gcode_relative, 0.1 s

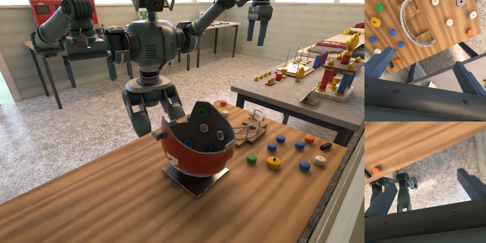R 429 -413 328, -1 0 -100, 0 -100 0, 110. L 552 199 413, 2 -1 -100, -87 50 -2, 110. Base. Camera 1132 -521 556, -72 47 -51, 54 84 0

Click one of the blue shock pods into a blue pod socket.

M100 (base) 26.1 -3.8 -0.8
